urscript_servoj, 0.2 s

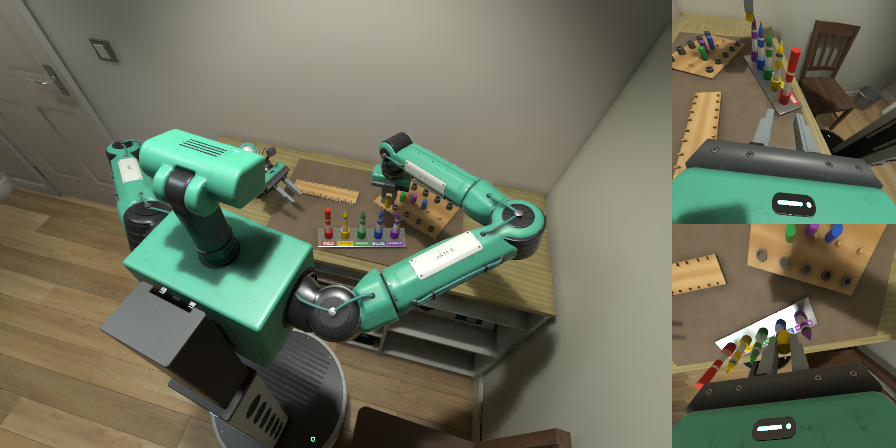R joints 110 44 -108 110 -78 82 -127, 543 -198 188, 0 0 -100, 18 -98 0, 17. L joints 69 60 -84 117 -47 44 -70, 466 103 135, -13 -89 -44, -99 15 0, 30. Torso joints 649. Base. Camera -183 -379 1044, 53 27 -80, 44 -90 -1
servoj([1.9254, 0.7718, -1.8874, 1.9247, -1.3602, 1.4253, -2.2230]) # right
rq_move(215) # right
servoj([1.2017, 1.0442, -1.4624, 2.0389, -0.8135, 0.7701, -1.2270]) # left
rq_move(186) # left
set_torso([0.649])
set_base([0.000, 0.000, 0.0000])

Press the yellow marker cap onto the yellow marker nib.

servoj([1.9502, 0.7065, -1.8419, 1.9897, -1.3156, 1.4384, -2.0943]) # right
rq_move(254) # right
